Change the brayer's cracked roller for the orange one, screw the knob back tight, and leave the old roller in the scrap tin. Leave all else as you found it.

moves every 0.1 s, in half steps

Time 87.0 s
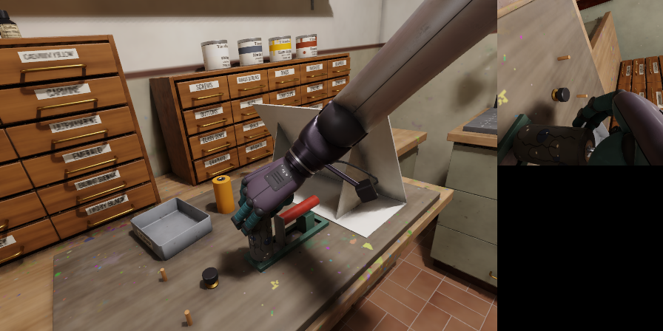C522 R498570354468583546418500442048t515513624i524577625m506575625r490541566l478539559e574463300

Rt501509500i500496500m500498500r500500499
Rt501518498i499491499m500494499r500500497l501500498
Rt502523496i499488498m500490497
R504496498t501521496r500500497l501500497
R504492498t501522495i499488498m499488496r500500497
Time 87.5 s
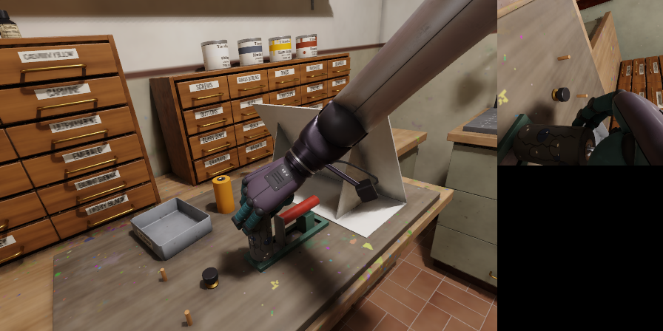C522 R498570354468583546418500442044t515517624i524575625m507575625r490540563l479539557e574463300

R501478498m499488497l500500498
R500464500r500500497l500500498
R500442500l500501498
R501424498
R501410498r500501497l500501498
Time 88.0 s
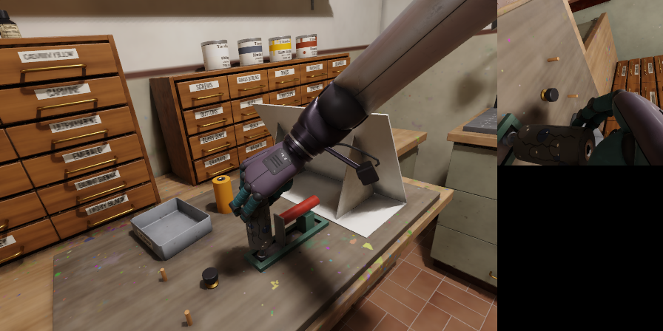C522 R498563354468583546418500442043t515517624i524575625m506575625r490540559l479540554e574462294

R502402497
R501398498
R500398500r499501499l500501498
R491410506
R477428513500502500500
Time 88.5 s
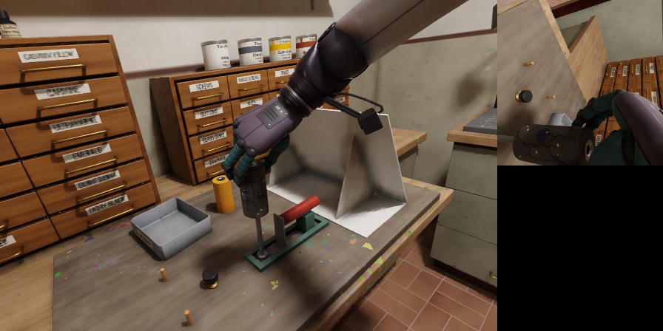C522 R497543354468583546418500442043t515517624i524575625m506575625r490542557l478542551e575460282

R449458526501504503500r500501499
R423486540501504503500
R404510551502506501500
R389526559502506501500
R383534561503508502500
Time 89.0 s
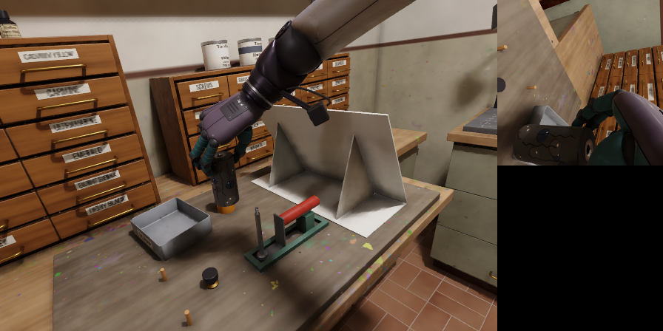C522 R481542363470583547416500445043t515517624i524575625m506575625r490543556l478542551e572462294

R380538562
R381540560503506502500
R385540558503506502500e424546589
R391542555503506502500e420550577
R396542551503506502500e418552566
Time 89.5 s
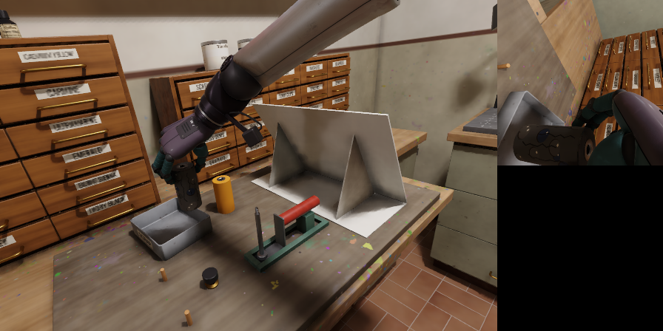C522 R458550375471582549414500449043t515517624i524575625m506575625r490543556l478542551e560470314

R406540548e423554559
R415536545503504502500t500522495e429552549
R434528535e441544538
R453520524
R474510514502502501500
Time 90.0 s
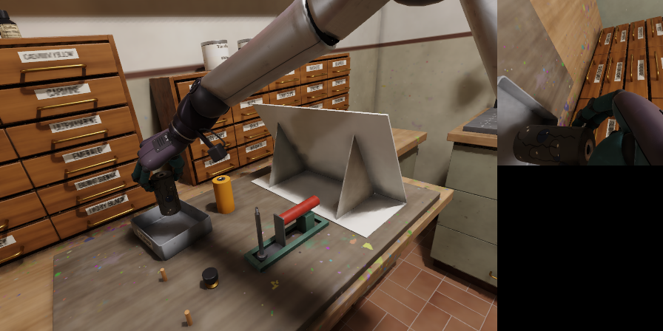C522 R444557383472581551413500451043t515517624i524575625m506575625r490543556l478542551e547479323

hold
hold
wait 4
R504496501
hold
hold
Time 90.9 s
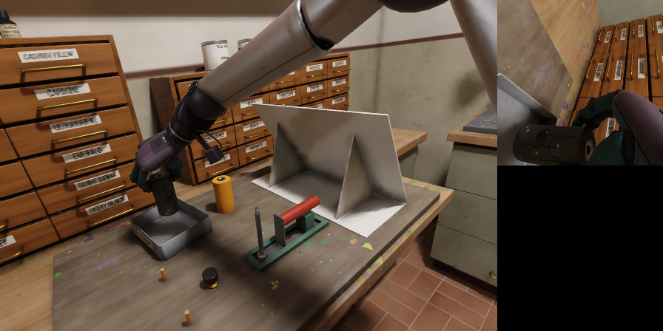C522 R443557383472581551413500451043t515517624i524575625m506575625r490543556l478542551e545480323

R503504499499500502500
R503516499497500501500
R503536499494500498500
R503552499492500497500
R503560499
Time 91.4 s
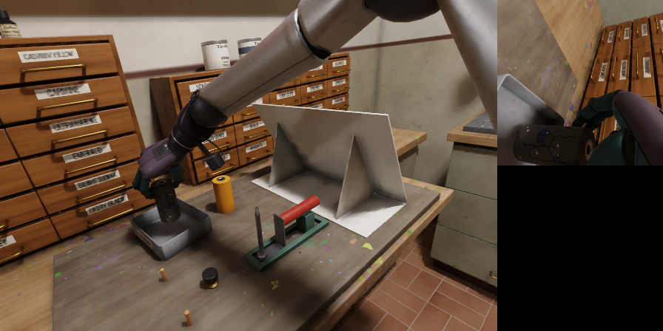C522 R443563383472583549413500451043t515517624i524575625m506575625r490543556l478542551e545482326

R503562499496500499500
R503552499
R503540499
R504526498
R503516499t500516498i499492499m500491498
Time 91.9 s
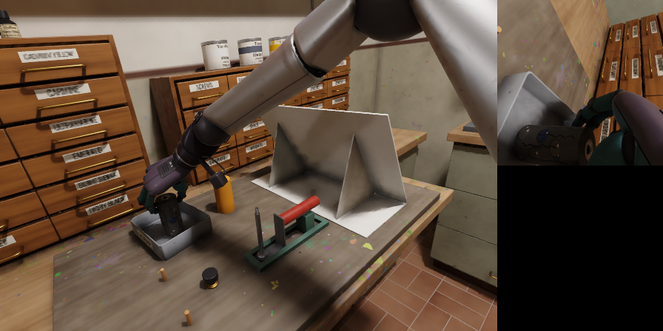C522 R442572383472584547413499451043t515517624i524575625m506575625r490543556l478542551e544486330

R503508499t500506499i500497499m500497499
Rt500499500i500501500m500501500
Rt500497500i500503500m500503500
Rt500495500i500505500m500505500
Rt501488500i500513500m500514500r500500503l500498504
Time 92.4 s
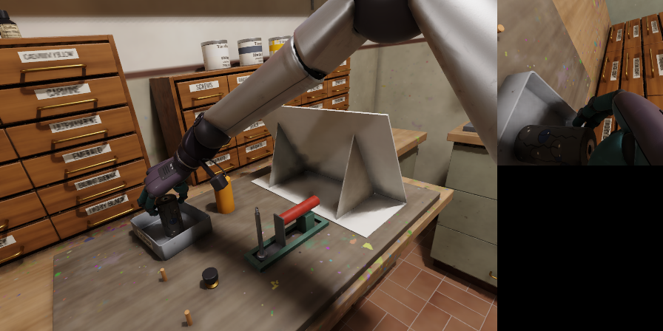C522 R443573383472584548413499451053t514512624i524579625m506579625r490543556l478542551e544487331

Rt501491500i500511500m500511500r500499504l500499503
Rt501495500i500507500m500507500r500498507l501498506
Rr500499504
Rr500501503l500500503
Rr500500502l500500502
Rr500500502l500500502
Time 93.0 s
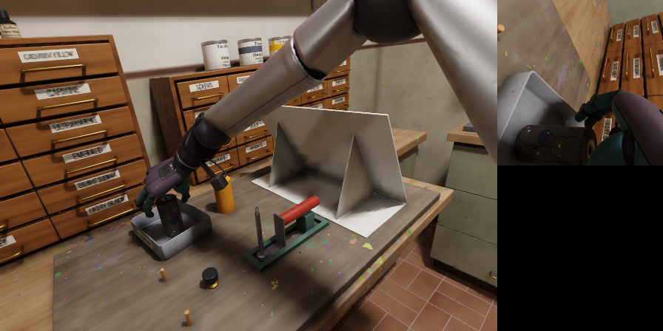C522 R443573383472584548413499451069t515505624i524588625m506589625r490541564l478539558e544487331

hold
Rr500499501
Rr500499501
hold
Rr500500501
R504496498
R504490498
R506478494
R508460491
R510442488
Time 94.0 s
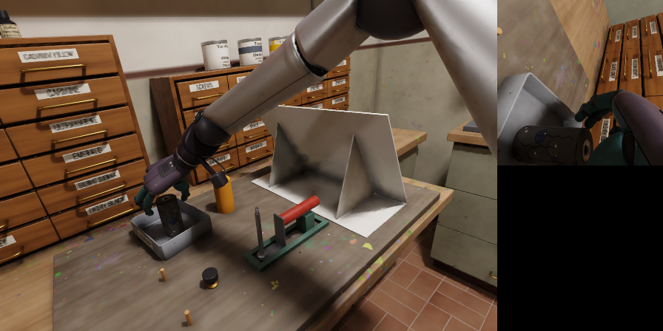C522 R443572383472584547413499451069t515505624i524588625m506589625r490540566l478539559e544485330

R519432493
R531430501502502501500
R552442523502504501500e530470477
R571458545504506501500
R590476564504506501500
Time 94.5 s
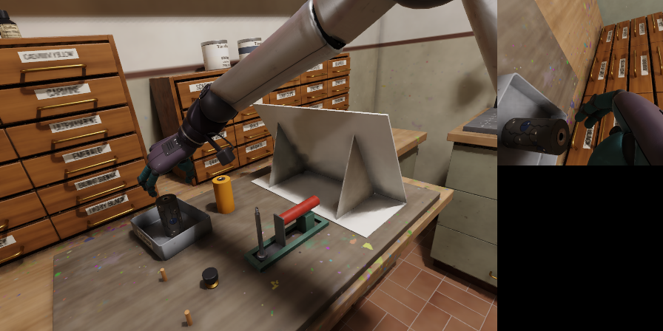C522 R448560384473583549412499452069t515505624i524588625m506589625r490540566l478539559e549479325

R601490579506506502500
R602500582505506503500
R597512578
R585522568503504502500
R571528556
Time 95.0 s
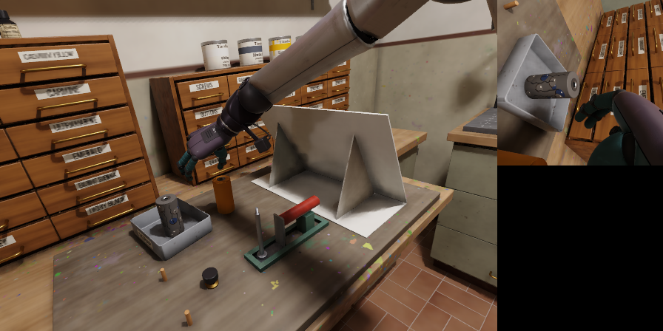C522 R468559400473581552410499456069t515505624i524588625m506589625r490540566l478539559e560479329

R553528540
R537522527
R522514514
hold
hold
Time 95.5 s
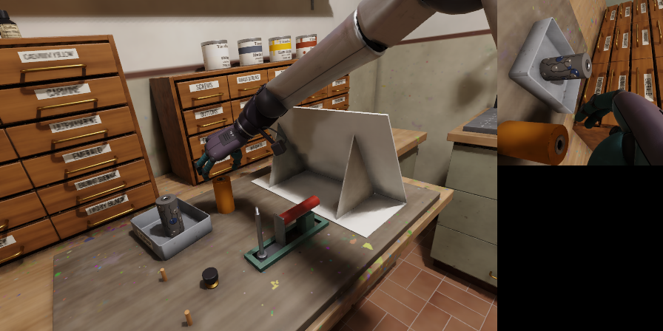C522 R475564405473580553410499456069t515505624i524588625m506589625r490540566l478539559e563481333

hold
hold
R501498498
hold
R499498497
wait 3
R501504498
R498510499
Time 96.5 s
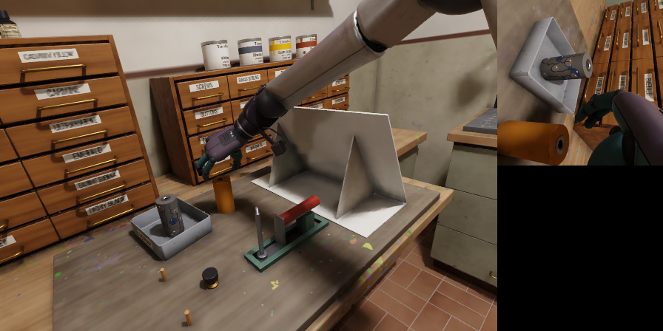C522 R475564405474580553410500456069t515505624i524588625m506589625r490540566l478539559e563481333

R498522499
R497532498
R498540499
R499542497e492518516
R501538498e493516514
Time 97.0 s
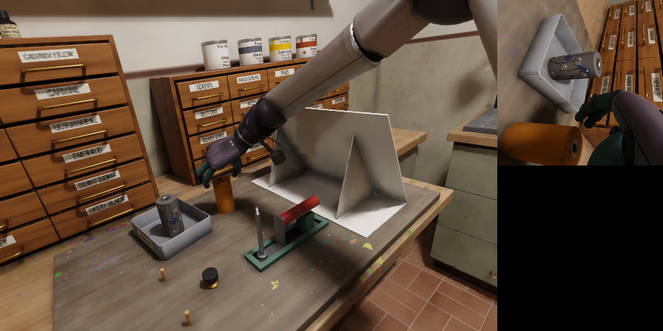C522 R474570405474581553410499456069t515505624i524588625m506589625r490540566l478539559e563484336

R501528498e493512510
R501516498e497508508
Re498504506
hold
hold
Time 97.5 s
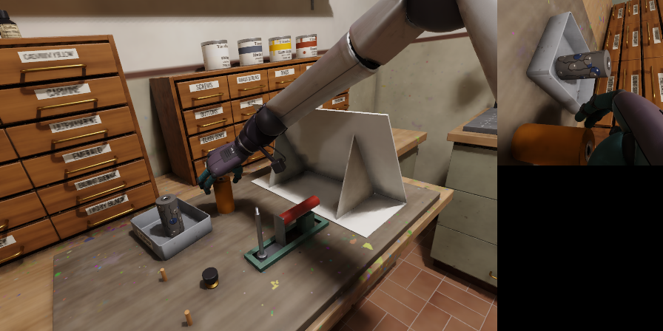C522 R474574405474580553410500456069t515505624i524588625m506589625r490540566l478539559e562485337

hold
hold
R503498499t500506500i500494500m500495500
R504498498
R504498498501500498500i500494500m500495500
R504498498t500505500i500495500m500495500
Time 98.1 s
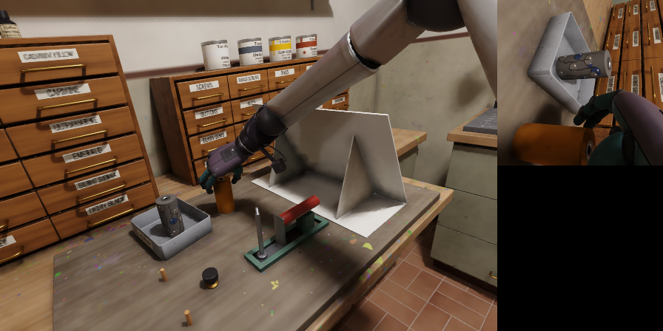C522 R474574405474580553410500456058t516510624i524582625m506583625r490540566l478539559e562485337

Ri500495500m500495500
R503498499500500500500t499504500i500495500m500495500
Rt499504500i500495500m500495500
Rt500504500i500495500m500495500
Rt500504500i499500500m500495500
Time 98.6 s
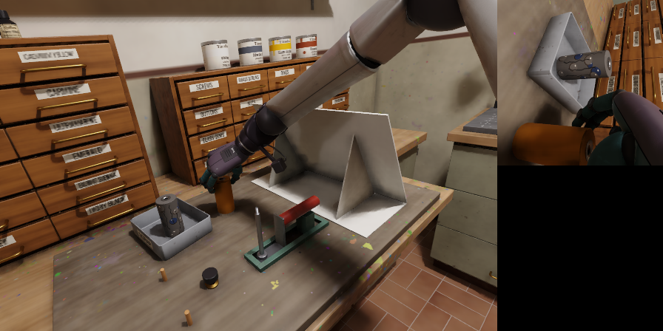C522 R474574405474581553410500456046t515515624i524576625m506576626r490540566l478539559e562485337

Rt500499500i500501500m500498500
Rt500508499i499496499m500497499r500500499
Rt501516498i499491499m500493498r500500497l501500498
Rt502523496i499488499m500490497
Rm500490497r500500497l501501497
R501492498t502522496i499487498m500488497r500500497
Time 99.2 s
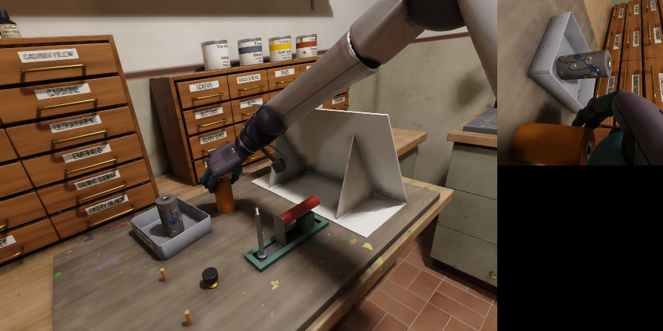C522 R474574405474581553410500456043t515517624i524576626m506575625r490540563l479540556e562485337

R501484498l500500498
R502466497t501522495r500500497l500500498
R504448493l500500498
R513430477500498500500
R520420458500496500500r500501497l500501498
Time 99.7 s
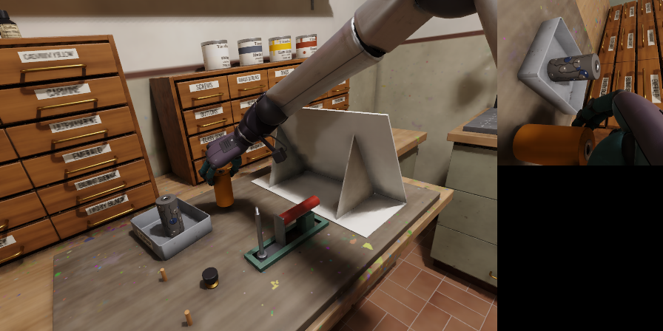C522 R475566404474581553410500456043t515517624i524575626m506574626r490540559l479540554e563482333

R532414433500492500500
R541412412500490500500
R550412396500488500500r500501499l500501498
R554412389500486500500
R556414386500486500500
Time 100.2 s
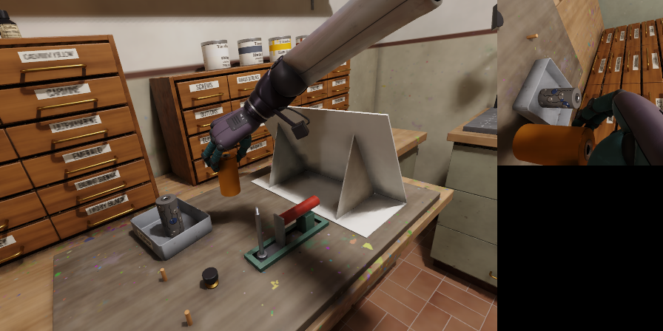C522 R482551389470580552413500450043t515517624i524575626m506574626r490542557l478542551e570470317

R554416385498486499500r499501499
R553426387498488499500
R551436390498490499500
R550456396500492500500
R547474404
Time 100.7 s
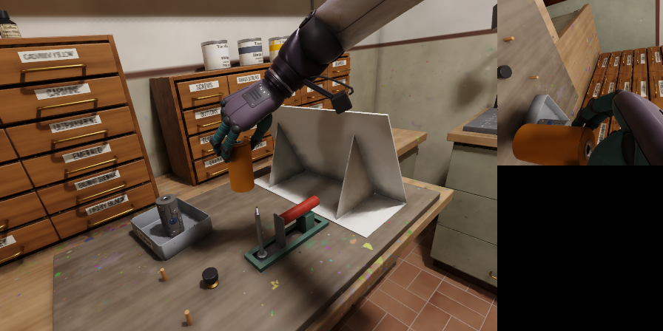C522 R492537367467580549417500444043t515517624i524575626m506574626r490542556l478542551e576461292

R541492417
R532502433
R524508453
R515508474
R509504487
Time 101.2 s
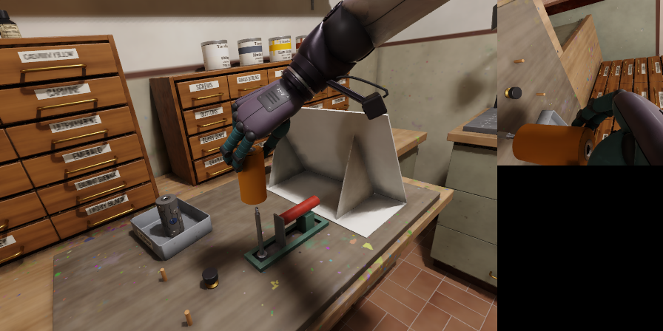C522 R498538354466580549418500443043t515517624i524575626m506574626r490542556l478542551e576460277

hold
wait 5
R503500499
hold
hold
hold
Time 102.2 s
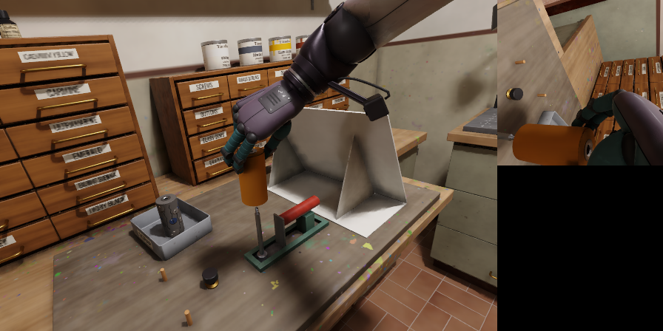C522 R498538354466580549418500443043t515517624i524575626m506574626r490542556l478542551e576460277

hold
R503500499
R504504498
R505512496
R505520496
R505526496
R504530498
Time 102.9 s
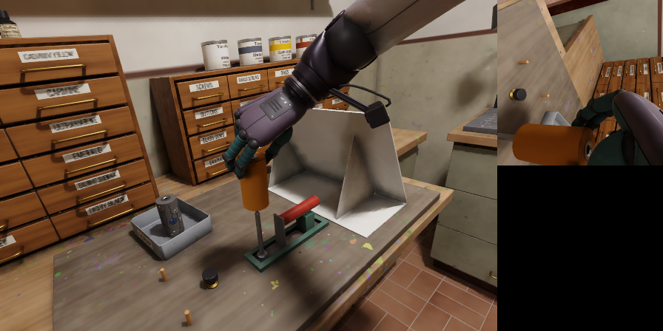C522 R498541354466580549418500443043t515517624i524575626m506574626r490542556l478542551e576460277

R502534497
R501540498
R502550501
R501560503
R501572503
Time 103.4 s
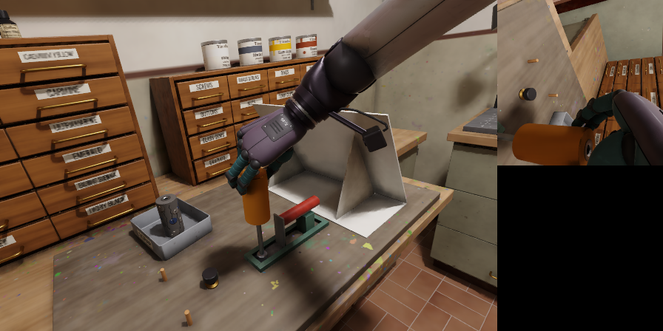C522 R498550354466580549418500443043t515517624i524575626m506574626r490542556l478542551e576460283

R501582503
R500586500
R501584498
R502570497
R504554498
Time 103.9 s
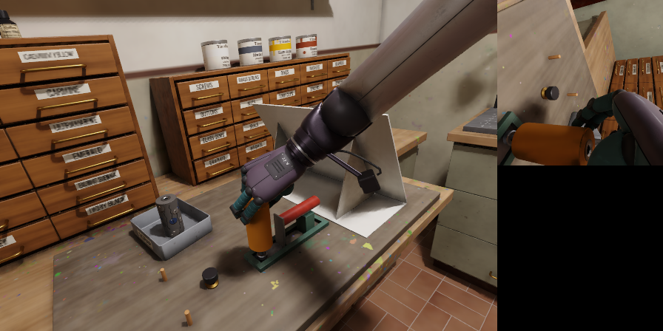C522 R498564354466580549418500443043t515517624i524575626m506574626r490542556l478542551e576462296

R504536498
R504522498
hold
hold
hold
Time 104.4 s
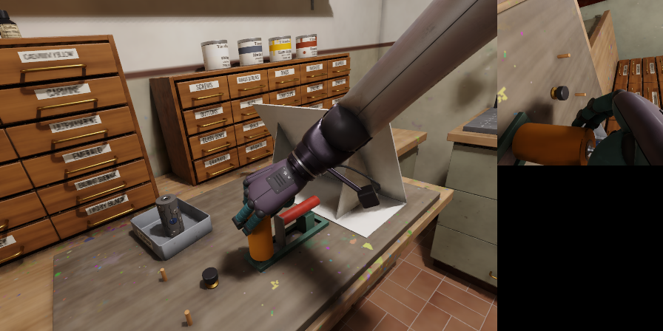C522 R498570354466580549418500443043t515517624i524575626m506574626r490542556l478542551e576463301

hold
R503502499t501517497i499491498m500492498
Rt500506499i500497499m500497499
Rt500499500i500501500m500501500
Rt500497500i500503500m500503500
Rt500495500i500505500m500505500
Rt501487500i500514500m500515500r500500503l500498504
Rt501491500i500511500m500512500r500499504l500499503
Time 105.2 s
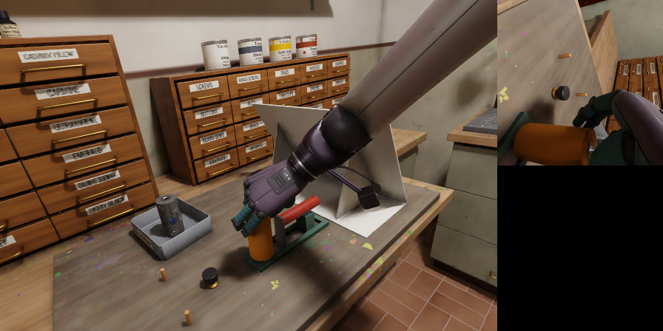C522 R498571354466580549418500443057t514510624i524582626m506582626r490542557l478541551e576464301

Ri500506500m500507500r500498507l501498506
Rr500499504l501499502
Rr500501503l500500502
Rt500501500r500500502l500500502
Rt500501500
Rr500500502
Rr500500502l501500502
hold
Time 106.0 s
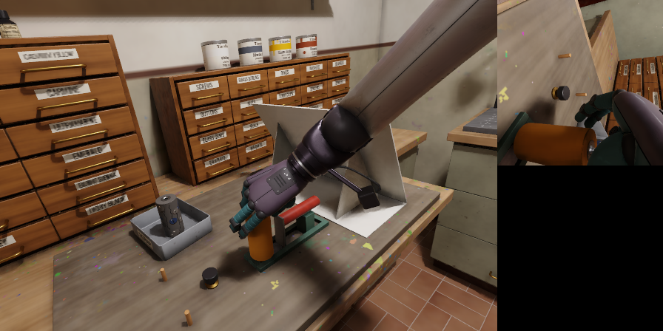C522 R498571354466580549418500443069t515505624i524588626m506589626r490541566l479539559e576464301

Rr500499501
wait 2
R501492498
R502482497
R504462493
R506444492498500499500
R502432489497498498500
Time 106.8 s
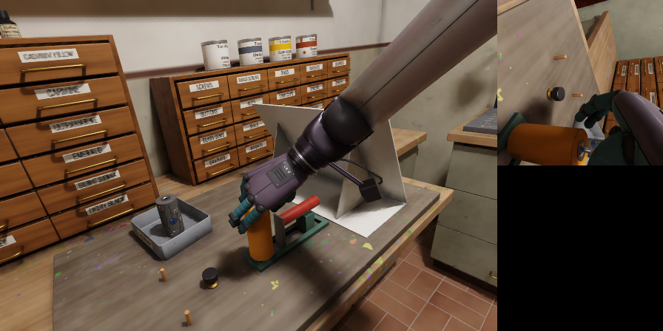C522 R498566354466580549418500443069t515505624i524588626m506589626r490540566l479540559e576462296

R494430484493496496500t500505500i500496500m500495500
R474442481485494490500
R455456477476492482500t500505500i500496500m500495500
R434476473469488475500t500505500i500495500m500495500
R421494471462484470500t500505500m500495500
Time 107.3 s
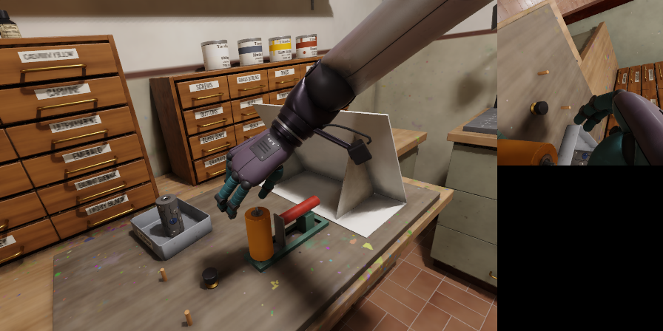C522 R493556349471588538421500439057t515511624i524583626m506583626r490540566l479540559e574462292

R415514473460482466500t499500500i500499500m500499499
R417536474458482465500t500506500i500497500m500496499r500500499
R424562476461482465500t500499500i500499500m500499500r501500500
R433584478465484465500t501508499i500496499m500495499r500500499l500500499
R447596482471484471500t500499500i500499500m500501500r500500501l500499500
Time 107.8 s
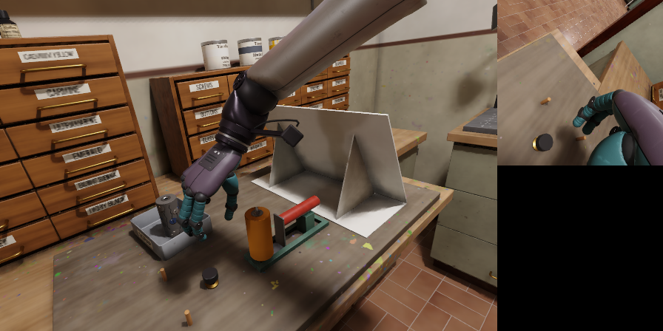C522 R478564344489599511429500430049t515515624i524579625m506578625r490540566l479540559e562470315

R459596485478488478500
R476586489486492486500l500500501
R488572492
R496552495
R500534500
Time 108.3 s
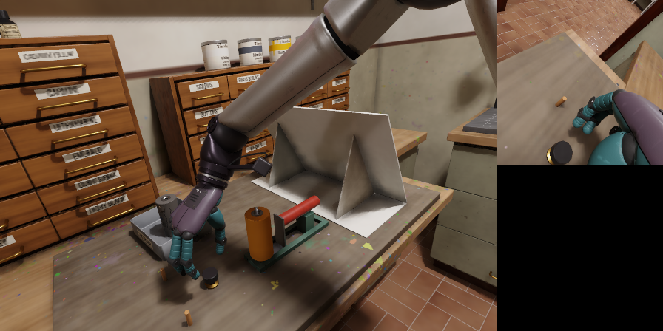C522 R472580341500600500433500426050t515515624i524579626m506579625r490540567l478539560e551480327

R501520498
R503508499500500500500
hold
R503500499
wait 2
R502504501
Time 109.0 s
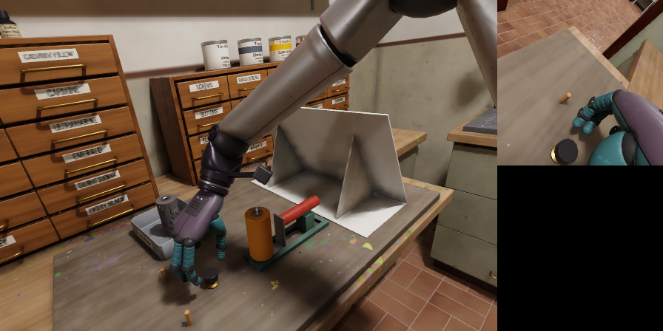C522 R472583341500600500433500426050t515514624i524579626m506579625r490540567l478539560e551481328

R503510499
R503520499
R503526499
R503526499
R502522501
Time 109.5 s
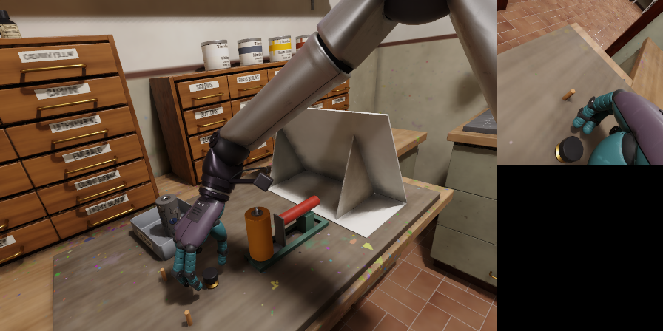C522 R472587341500600500433500426050t515514624i524579626m506579625r490540567l478539560e550483330

R503516499
hold
R501502498
hold
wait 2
R503498499t500505500i500495500m500495500
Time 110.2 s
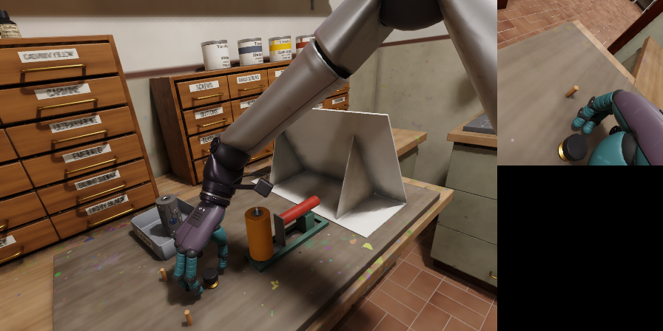C522 R472589341500600500433500426050t515514624i524579626m506579625r490540567l478539560e549484331

hold
Rt500505500i500495500m500495500
Rt500504500i500494500m500495500
Rt500504500i500494500m500496500
Rt500504500i500494500m500496500
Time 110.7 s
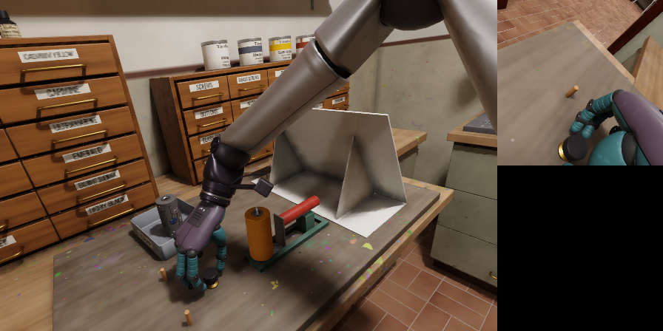C522 R472589341500600500433500426035t515521624i524570626m506571625r490540567l478539560e549484331

Rt500504500i500494500m500496500
Rt500504500i500494500m500496500
Rt500504500i500494500m500496500
Rt499500500i500499500m500496500
Rm500496500
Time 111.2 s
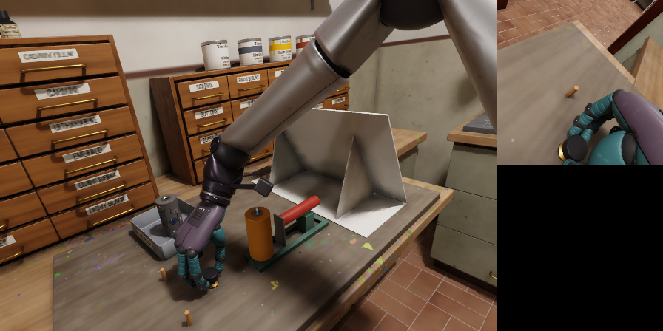C522 R472589341500600500433500426026t515524625i524564626m506566625r490540567l478539560e549484331

Rm500496500
Rm500495500
Rt501507499i499496499m500499499r500500499
Rt501513497i499493498m500498498r500500497l500500497
R503496499500498500500l501500497
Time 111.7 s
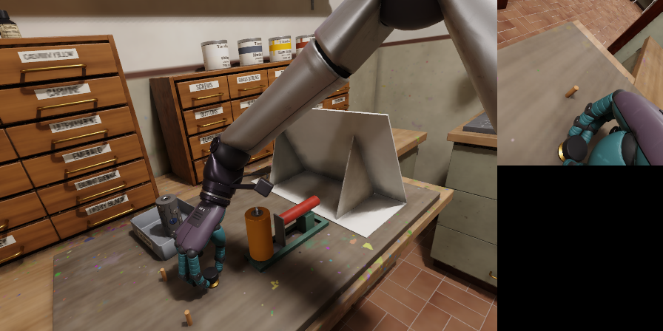C522 R472589341500600500433500426023t515525624i524564626m506564625r490540565l478539558e549484331

R503490499t501512497i499493498m500496498r500500497
R501476498500494500500t502512497m500495498r500500497l501501497
R501452498500490500500r500500497
R503428499500482500500r500500497
R509404504500472500500r500500497l500500498
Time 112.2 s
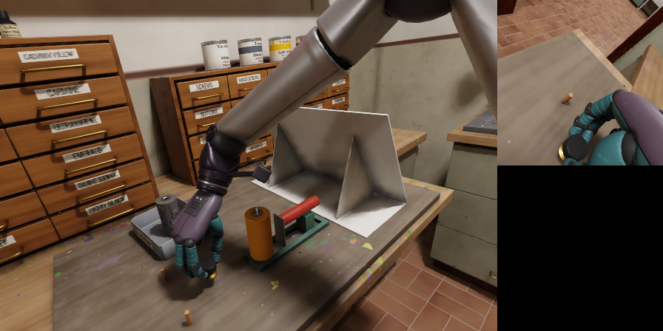C522 R472583341500600500437500423023t515526624i524564626m506563625r490540561l479540555e550482329

R519388508500462500500
R532378517500448500500r500501497l500500498
R547378524500436500500t501514497i499492498m500494498l500501498
R560388533500424500500t501515496i499491497
R569406536500416500500t501517496i499490497m499493498r500501499e496508509
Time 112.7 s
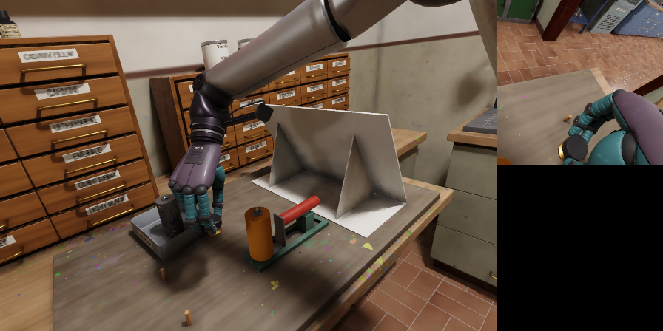C522 R478561344499600501467500406023t515526624i524564626m507563625r490541557l478541552e553479327

R578432542498410499500l500501499
R582458542498406499500t502517495r499501499
R581480541499412497500m500493497r499501499
R573494539499420497500
R558504529499440497500
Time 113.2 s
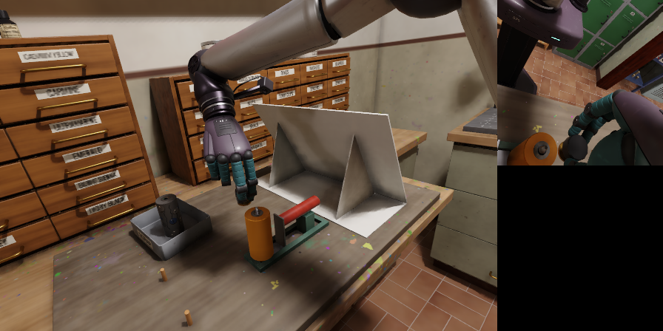C522 R494552353499600500529501404022t514526624i525563625m506563625r490542556l478542551e553481329

R540510519499458497500
R524512511
R511510505500488500500t502511497i498493498m500495498r500501499
hold
R503502499500498500500
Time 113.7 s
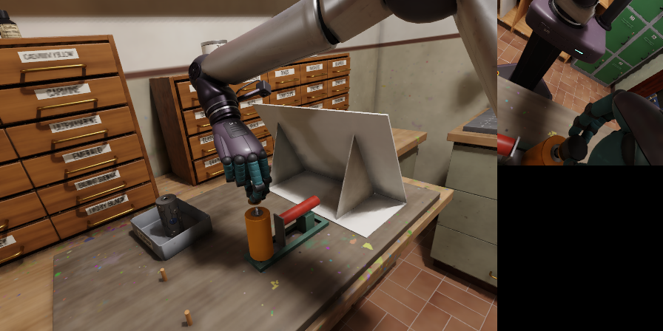C522 R497554355500600500542500409023t515526624i524563625m506563625r490543556l478542551e553482331

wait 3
R504500498
R504502498
R505504496
R505506496
R505510496
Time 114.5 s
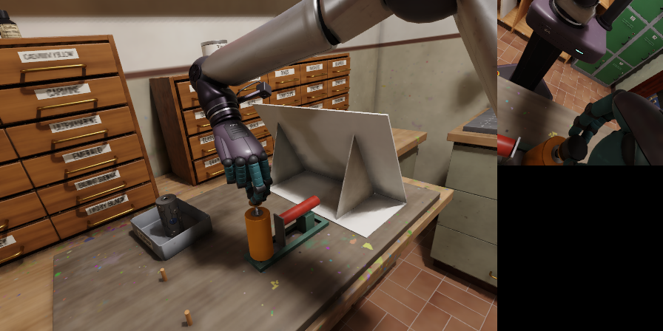C522 R498555355500600500543500409023t515526624i524563626m506563625r490543556l478542551e553482331

R505514496
R502516497
R501516498
R501514498
R503512499
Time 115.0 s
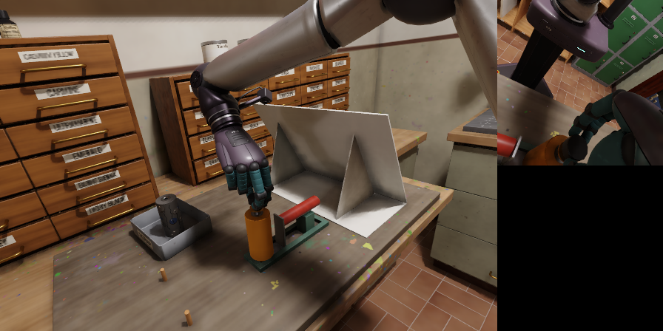C522 R498558354500600500542500409023t515526624i524563625m506563625r490543556l478542551e553483331

hold
hold
hold
R503500499500510500500t502513497
R503500499500520500500t502515496i499491497
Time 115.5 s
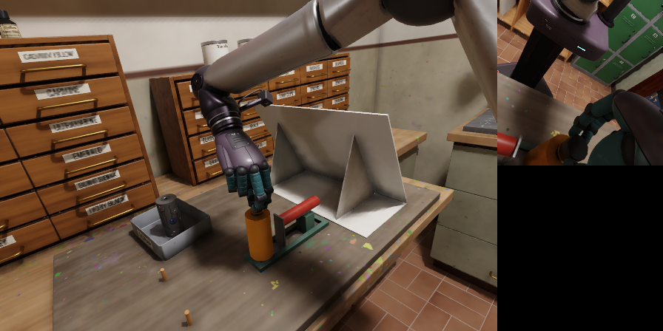C522 R498559354500600500541500409023t515525624i524563625m506563625r490543556l478542551e553483331

R503500499500536500500t502517496m500494498
R503500499500550500500t503518496i499490497
R503500499500570500500
R503500499502590501500i498491497
R503500499502610501500
